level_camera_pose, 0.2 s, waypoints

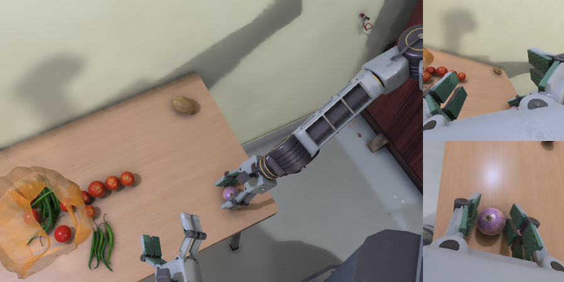R 51 1177 466, -62 77 -14, -21 0 98, 54. L -90 990 316, -22 5 97, 74 -64 20, 111. Camera 1206, 0 88 47, 100 0 0
R513794366438577486479500598054 L478748329478505597574436520111

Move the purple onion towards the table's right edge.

R513794366438577486478500598076 L478748329478504597574436520111
